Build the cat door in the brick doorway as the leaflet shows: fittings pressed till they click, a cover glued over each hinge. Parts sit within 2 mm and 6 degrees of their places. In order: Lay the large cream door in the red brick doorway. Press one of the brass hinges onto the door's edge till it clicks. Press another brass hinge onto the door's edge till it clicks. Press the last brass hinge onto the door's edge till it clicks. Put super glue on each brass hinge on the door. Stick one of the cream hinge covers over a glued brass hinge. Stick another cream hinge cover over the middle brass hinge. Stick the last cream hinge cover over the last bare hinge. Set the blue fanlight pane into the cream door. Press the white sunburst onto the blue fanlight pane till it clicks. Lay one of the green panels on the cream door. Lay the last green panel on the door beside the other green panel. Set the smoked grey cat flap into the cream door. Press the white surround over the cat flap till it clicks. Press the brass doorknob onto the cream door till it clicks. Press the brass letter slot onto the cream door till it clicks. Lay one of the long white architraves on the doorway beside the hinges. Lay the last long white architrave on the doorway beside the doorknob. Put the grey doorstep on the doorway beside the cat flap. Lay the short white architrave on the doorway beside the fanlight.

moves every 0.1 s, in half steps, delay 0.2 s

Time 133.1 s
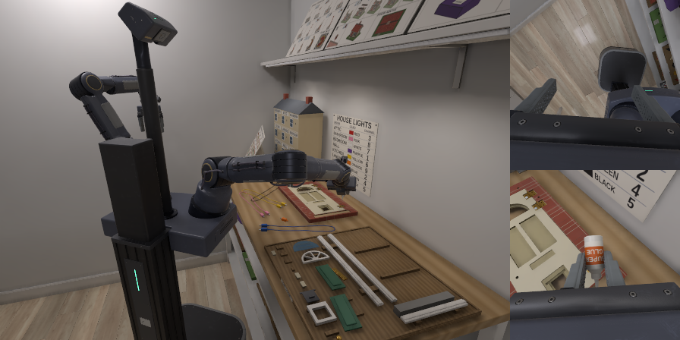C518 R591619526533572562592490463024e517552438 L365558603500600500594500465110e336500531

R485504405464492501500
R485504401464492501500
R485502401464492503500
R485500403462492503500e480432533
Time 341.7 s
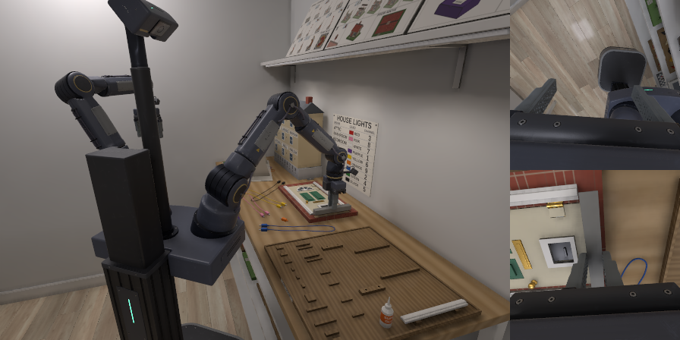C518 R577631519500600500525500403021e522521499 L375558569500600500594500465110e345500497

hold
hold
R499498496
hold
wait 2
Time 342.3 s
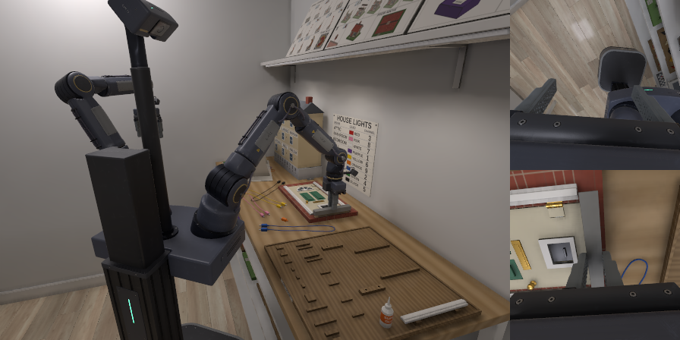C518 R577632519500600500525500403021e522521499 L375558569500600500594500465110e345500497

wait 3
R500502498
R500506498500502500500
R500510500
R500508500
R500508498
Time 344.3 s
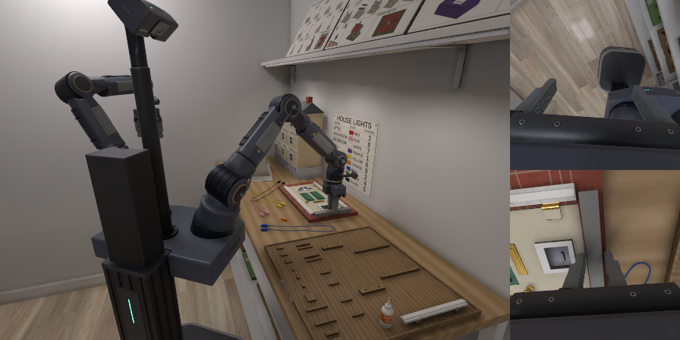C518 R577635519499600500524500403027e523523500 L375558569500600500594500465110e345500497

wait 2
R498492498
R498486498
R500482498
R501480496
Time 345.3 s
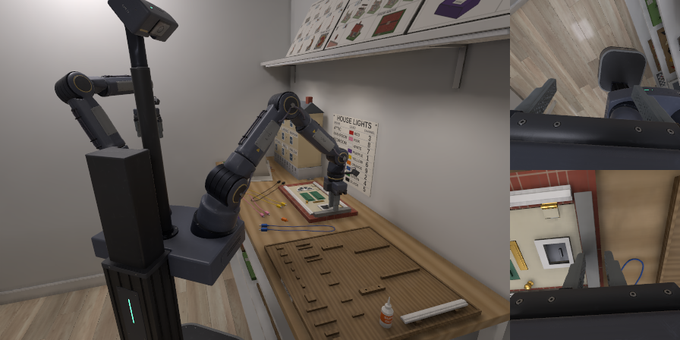C518 R578631515500600500524500403027e523520497 L375559569500600500594500465110e345500497

R515496399
R514496395
R514496393
R514496395
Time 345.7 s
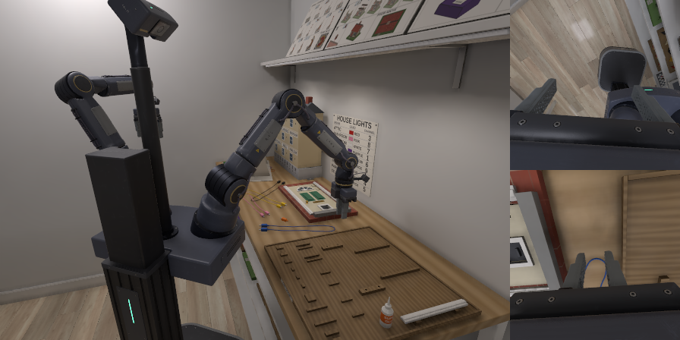C518 R581631493500600500524500403027e525518486 L375558569500600500594500465110e345500497

R515498397
R514496395
R516496393
R514496395500498500500
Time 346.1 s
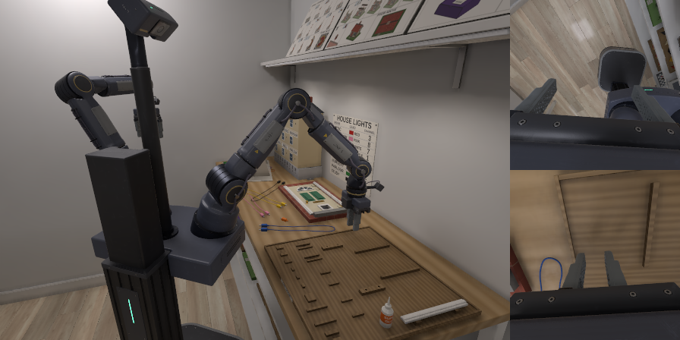C518 R584630473499600500524500403027e528517479 L375558569500600500594500465110e345500497

R514496393
R514496395
R516496393
R515496397
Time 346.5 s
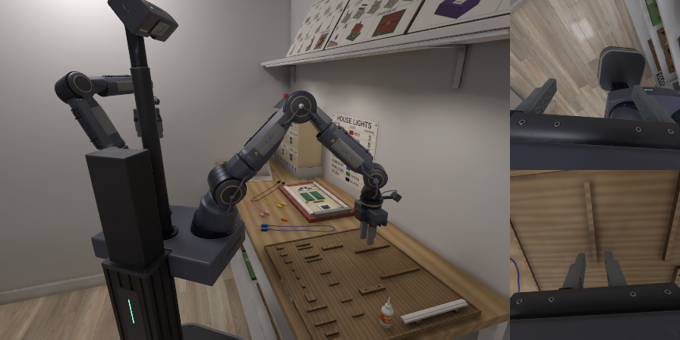C518 R588630447499600500525500403027e533520467 L375558569500600500594500465110e345500497

R514498395500500498500
R514498393
R514496395
R514496395
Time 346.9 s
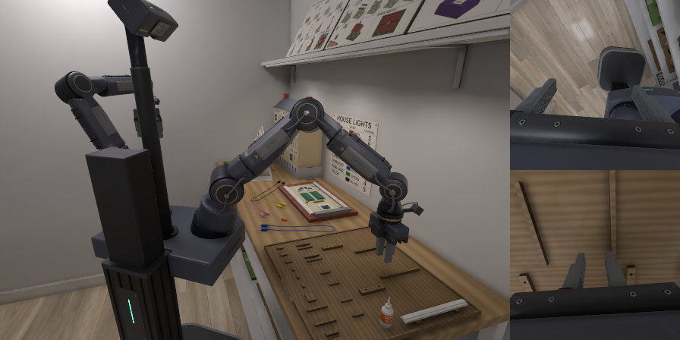C518 R592629424500600500525500403027e537526457 L375558569500600500594500465110e345500497

R514496393
R515496397
R513496401
R512498410
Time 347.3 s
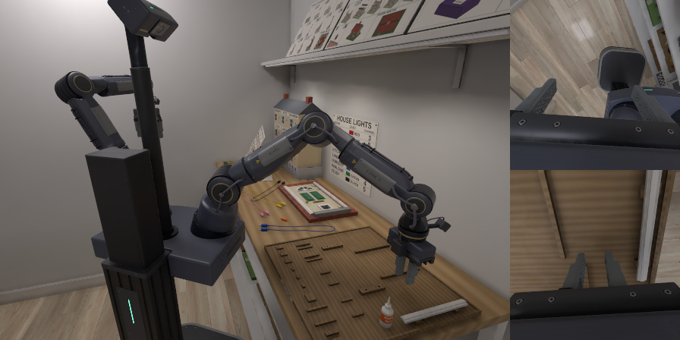C518 R595629403500600500525500403027e541533449 L375558569500600500594500465110e345500497

R507498432
R505498459
R501496480
R499498496
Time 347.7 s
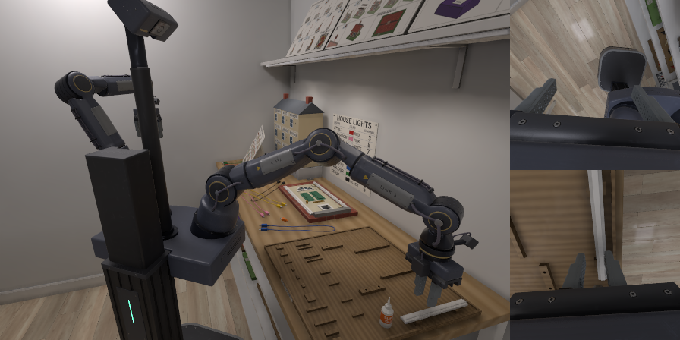C518 R598629386500600501525501403027e544543437 L375558569500600500594500465110e345500497

hold
hold
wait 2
R496498503
hold
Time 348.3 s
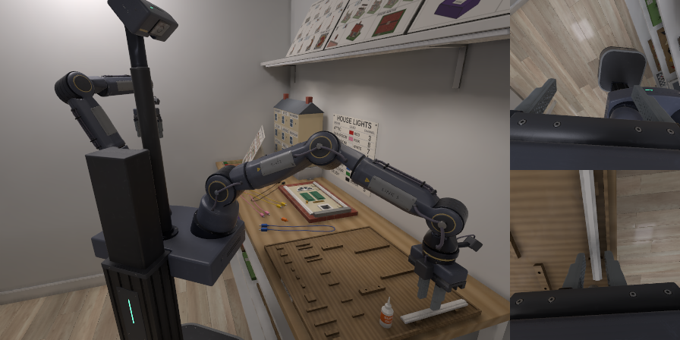C518 R598629385500600500525500403027e544545435 L375558569500600500594500465110e345500497

hold
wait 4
R519506506500498500500
R538516511
R534526510
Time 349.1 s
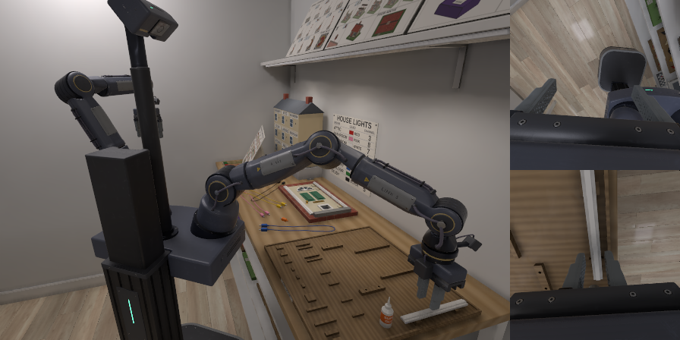C518 R598629385500600500525500403027e544546435 L375558569500600500594500465110e345500497

R521530505
R506524503
R500518502
R498510500
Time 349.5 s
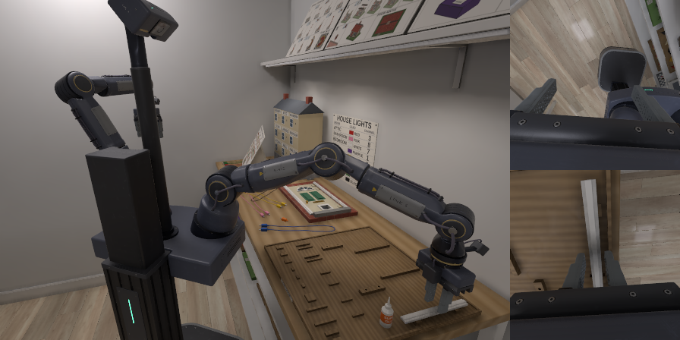C518 R605635387500600500526500403027e547554434 L375558569500600500594500465110e345500497

R498506498
hold
R498498500
R498496500500500500473
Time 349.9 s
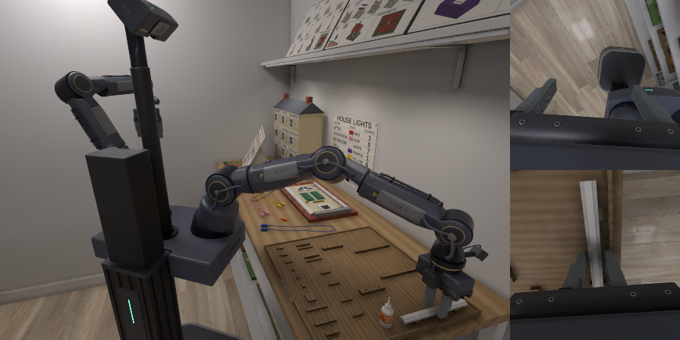C518 R605637387500600500526500403027e547555433 L375558569500600500594500465110e345500497

hold
hold
hold
hold
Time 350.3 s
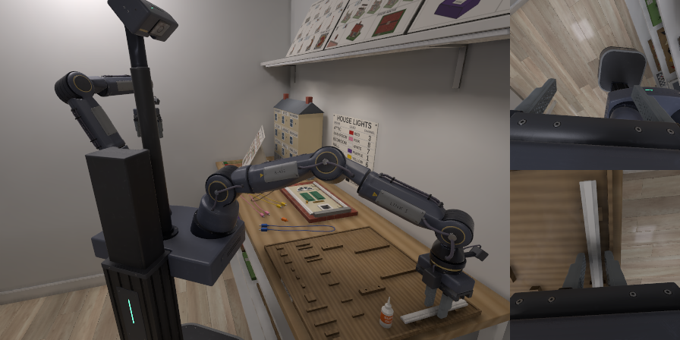C518 R605637387500600500526500403027e547555433 L375558569500600500594500465110e345500497

hold
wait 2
R498490500
R498480500
R498468500
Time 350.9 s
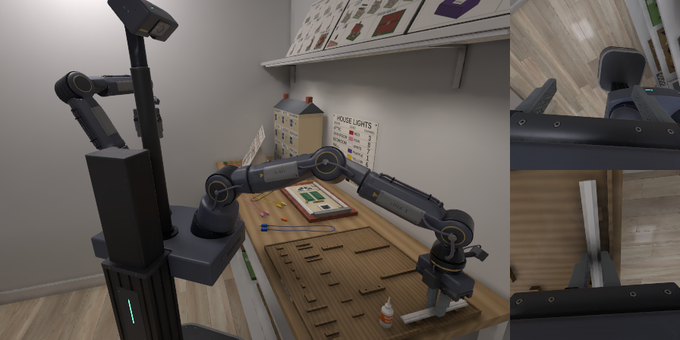C518 R605637387500600500526500403017e547555433 L375558569500600500594500465110e345500497

R496460501
R498464500
R498476500
R498488500
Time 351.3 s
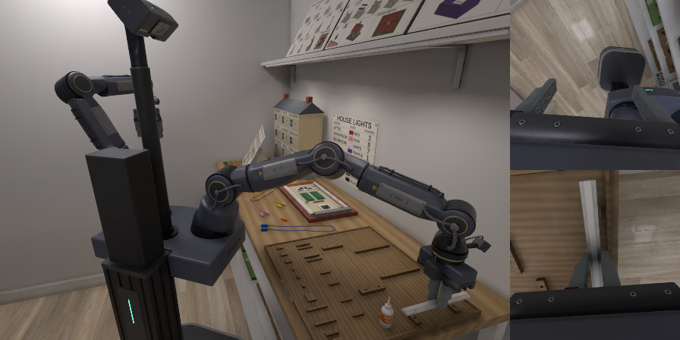C518 R605630387500600500526500403017e546552434 L375558569500600500594500465110e345500497

hold
hold
B501501500
B508505500
R498496502 B520514500
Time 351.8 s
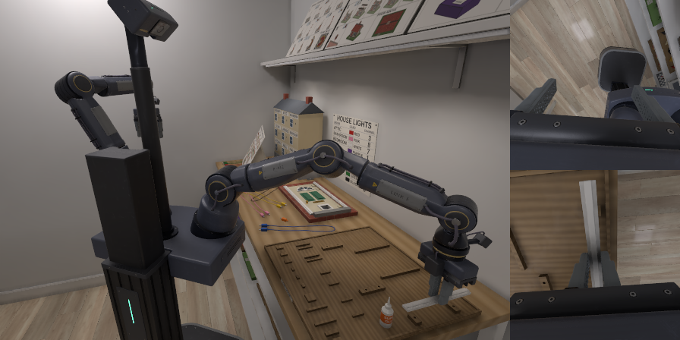C518 R605628387500600500526500403017e546550434 L375558569500600500594500465110e345500497

B531522500
R497494508498500498500 B536526500
B535525500
B526519500
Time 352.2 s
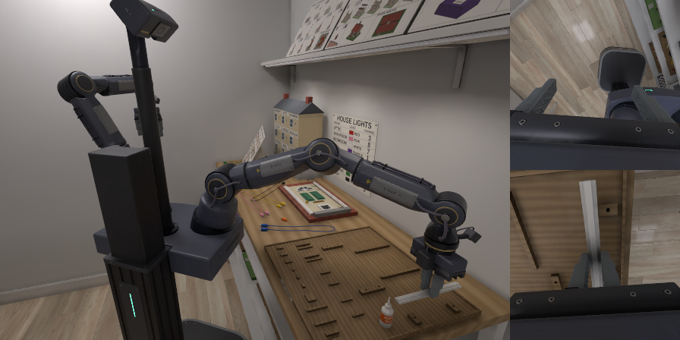C518 R602628398500600500526500403017e542549448 L371558580500600500594500465110e341500511

B512508500
hold
hold
hold
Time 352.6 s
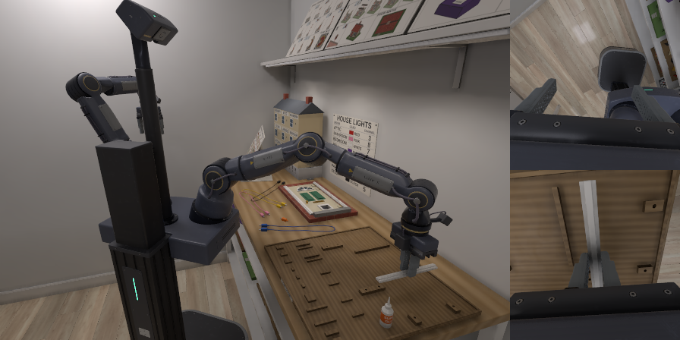C518 R599627410500600499526499403017e540550457 L368559593500600499594500465110e339500519

hold
hold
hold
hold
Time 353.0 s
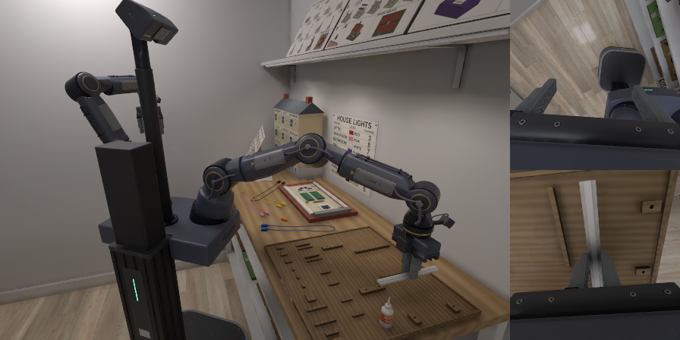C518 R599628409500600500526500403017e540550456 L369558591500600500594500465110e339500519

R494498515
R491498536
R484496565
R479496587
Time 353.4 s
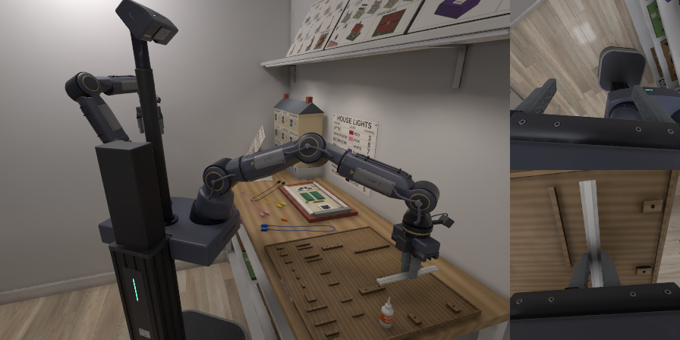C518 R599628410500600500526500403017e540549457 L369558591500600500594500465110e339500519

R475498602
R473498602
R474498606
R474498606
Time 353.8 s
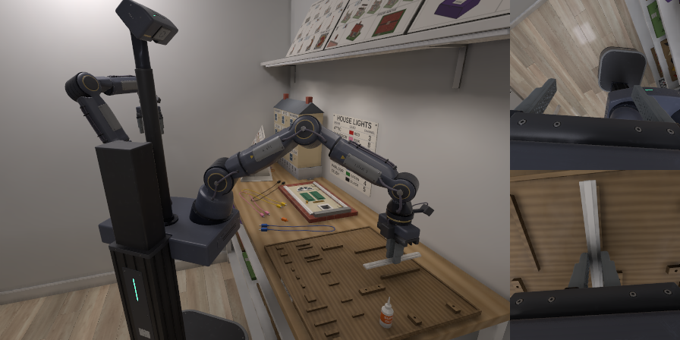C518 R595628428501600500526500403017e537536469 L369558591500600500594500465110e339500519

R474498606
R474498606
R474500606
R474500606
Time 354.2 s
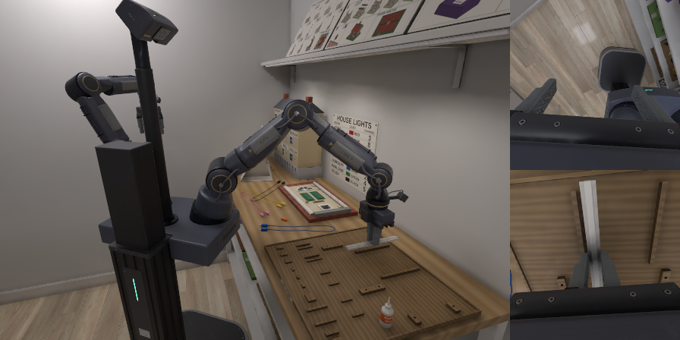C518 R589628454500600500526500403017e530524484 L369558591500600500594500465110e339500519

R476498604
R476498604
R475498602
R474500606
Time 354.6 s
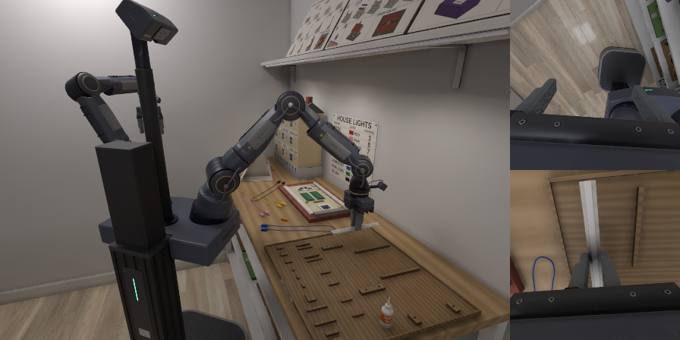C518 R584628478500600500526499403017e525518492 L369558591500600500594500465110e339500519

R474500606
R476498604
R474498606502502502500
R476500604e485502550
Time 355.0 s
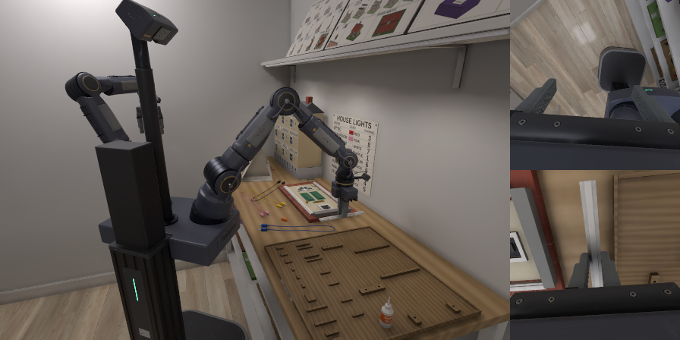C518 R579629502500600500526499403017e521516501 L369558591500600500594500465110e339500519

R476500606e483504555
R474498606e485506550
R474498606e484508549
R474498606e485514550
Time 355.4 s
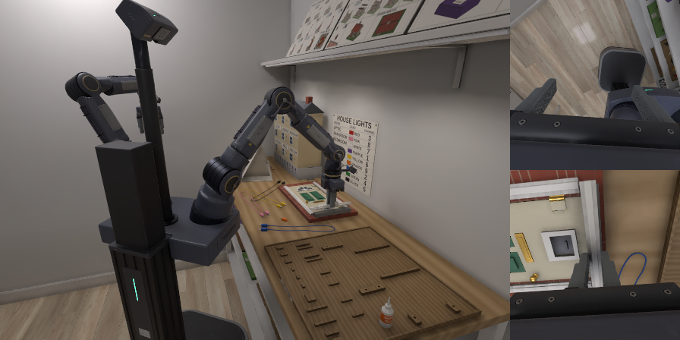C518 R574629525500600500525500403017e517517512 L369558591500600500594500465110e339500519

R475500602e485516550
R475500602e487518550
R476498604e487522552
R476498606e485528554
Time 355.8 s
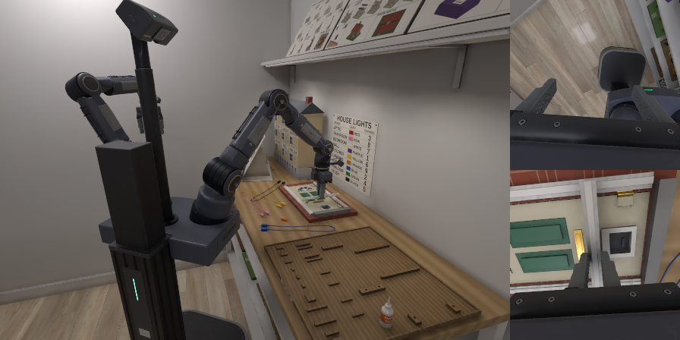C518 R569629546500600500525500403017e515519521 L369559591500600500594500465110e339501519

R475500602500500500500e485532552
R475500602
R476498604
R474500606
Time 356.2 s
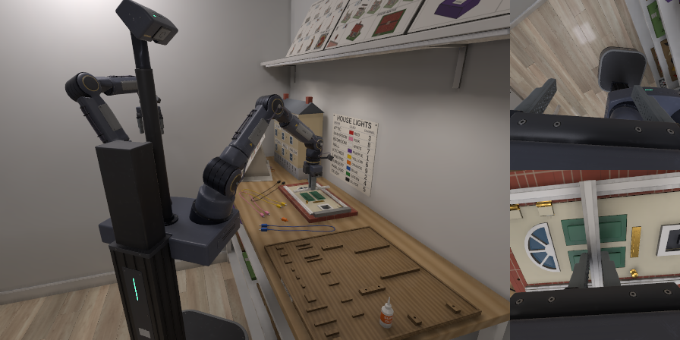C518 R564629570499600500525500403017e511525533 L369559591500600500594500465110e339501519

R475502602
R477506598
R481514581
R487522554
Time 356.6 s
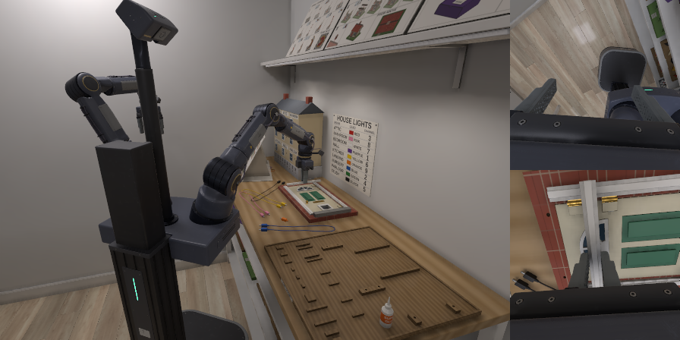C518 R558629593499600499525500403017e508535544 L369558591500600500594500465110e339501519

R494520529
R499512508
R500504498
hold
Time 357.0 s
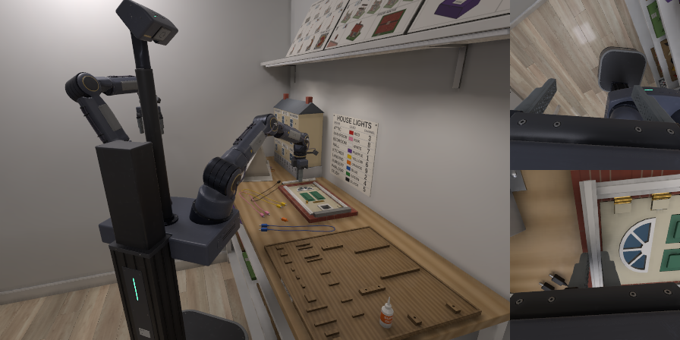C518 R555634607499600500525500403017e508547551 L369559592500600500594500465110e339501519

R500498498
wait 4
R501498496
hold
hold
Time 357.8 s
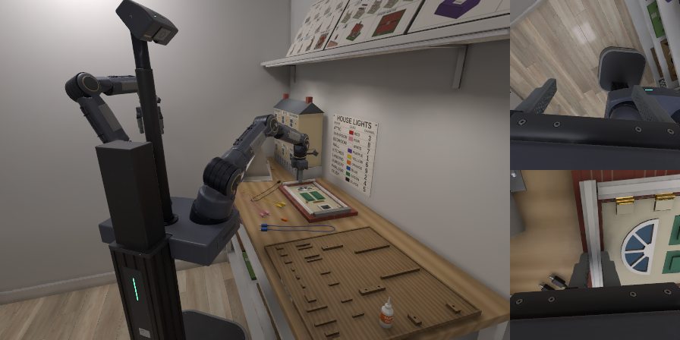C518 R555634606499600500525500403017e508547551 L369559591500600500594500465110e339501519

hold
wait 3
R498502498
R496506499
R496506499
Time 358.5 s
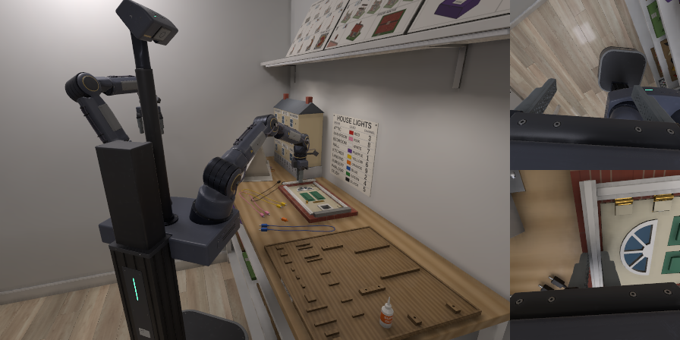C518 R556635606499600500525500403017e508547551 L369559591500600500594500465110e339501519

R498506498
R500508498
R500510498
R498508498
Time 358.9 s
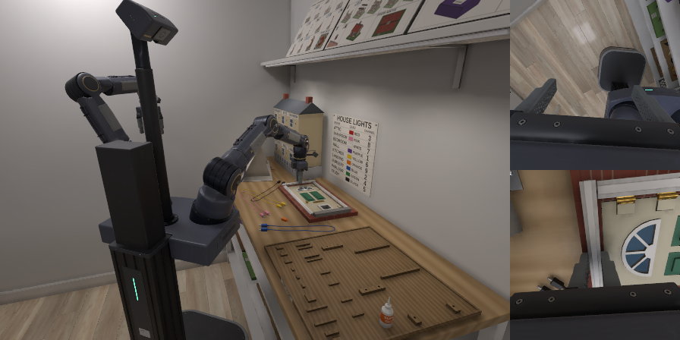C518 R555636606499600500525500403017e508547551 L369559591500600500594500465110e339501519

R498504498
hold
R500502498
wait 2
R500500498
R500500498500500500510
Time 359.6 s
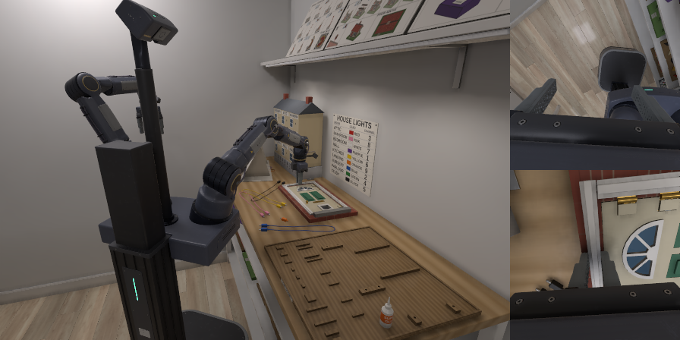C518 R555637606499600500525500403017e508548552 L369559591500600500594500465110e339501519

R500500498500500500507
hold
hold
hold
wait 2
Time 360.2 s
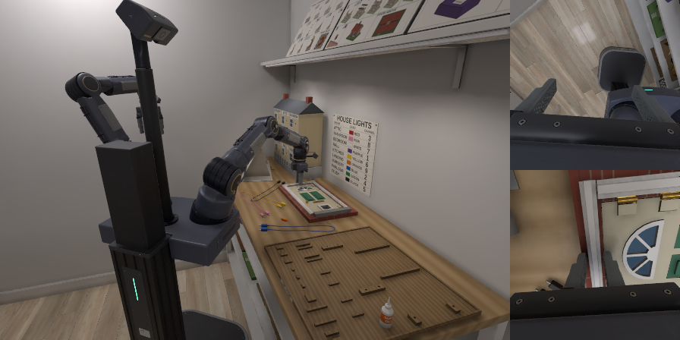C518 R555638606499600500525500403024e508548552 L369558591500600500594500465110e339501519

hold
R498490498
R498480498500500500540
R500472498500500500540
R499468494500500500540
R500466484500500500540
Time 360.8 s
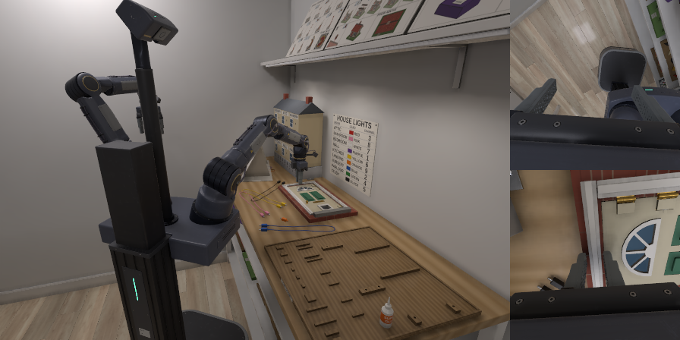C518 R555634606499600500525500403024e508546551 L369559591500600500594500465110e339501519

R502464471500500500540
R504452451500500500540
R505438431500500500540
R506430421500500500540
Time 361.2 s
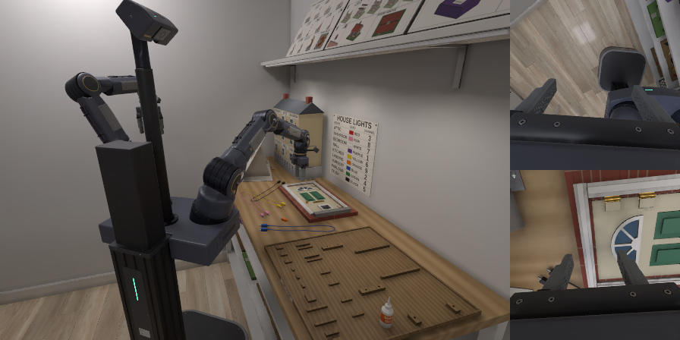C518 R556628602499600500525500403064e507541549 L369559592500600500594500465110e339501519

R505428419500500500532
R505430419
R504438427
R503452447
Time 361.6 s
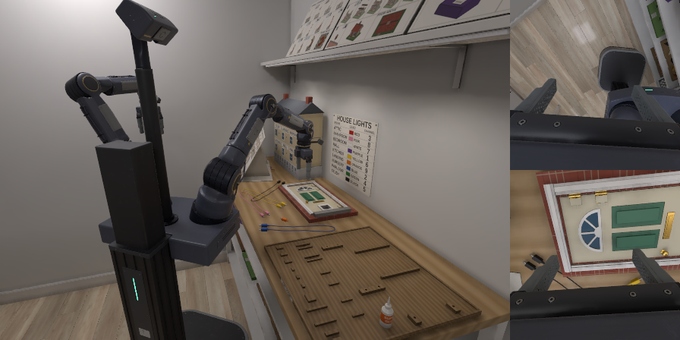C518 R557612585500600501525501403110e505524537 L369558591500600500594500465110e339501519

R501468464
R500486482
hold
hold
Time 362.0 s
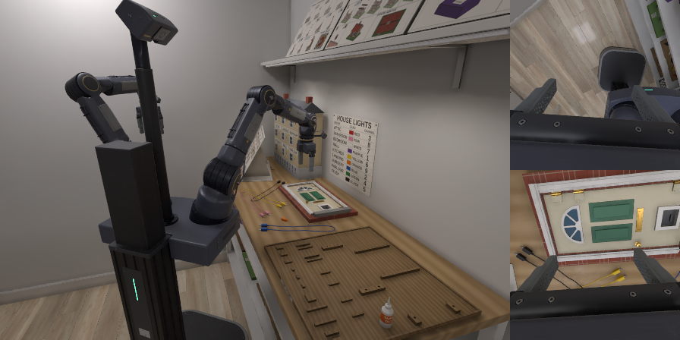C518 R558603575500600500525500403110e503515527 L369558591500600500594500465110e339501519

hold
R500498498
hold
hold
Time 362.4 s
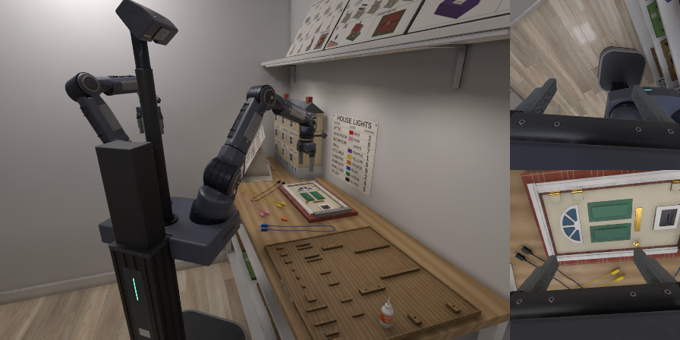C518 R558603575500600500525500403110e503515526 L369558591500600500594500465110e339501519

hold
hold
hold
hold
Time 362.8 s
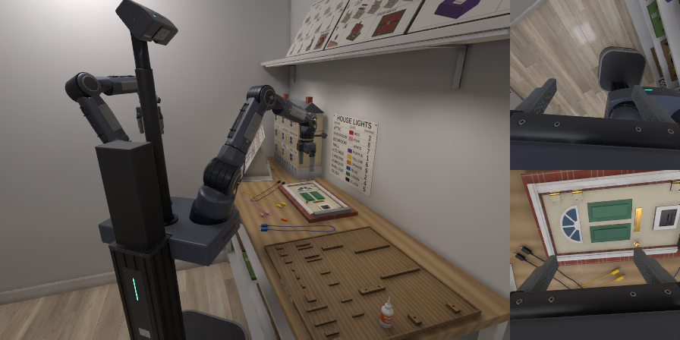C518 R558603575500600500525500403110e503515526 L369558591500600500594500465110e339501519

done
